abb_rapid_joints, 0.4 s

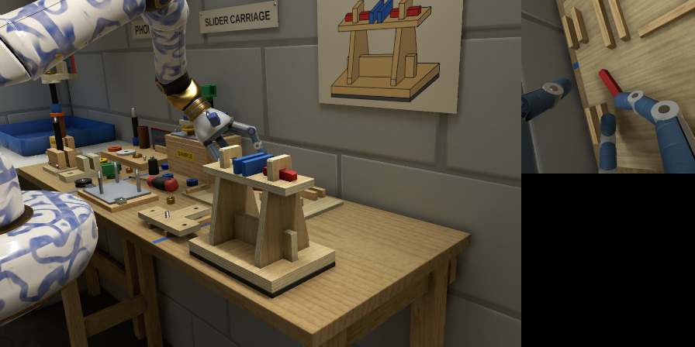R joints 1 59 48 91 93 -76 130, 603 138 63, 39 -48 -79, -52 60 -62, 42, tips 0 -52 146, 15 8 146, -15 9 147. Torso joints 517. Base. Camera 35 -722 331, 56 78 -27, 81 -59 -5
MoveAbsJ [1.2,59.1,47.7,91.3,93.3,-75.5,130.0], vmax, fine, tool0;
g_MoveTo 41.8;
Set_thumb [0.0,-52.2,146.4];
Set_index [14.7,8.3,146.4];
Set_middle [-15.2,8.8,146.8];
Set_torso [517.4];
Set_base [0.0,0.0,0.0];

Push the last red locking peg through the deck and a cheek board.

MoveAbsJ [1.9,62.6,46.6,90.3,90.4,-74.1,130.8], vmax, fine, tool0;
g_MoveTo 42.1;
Set_index [14.7,8.2,146.4];
Set_middle [-15.3,8.6,146.0];
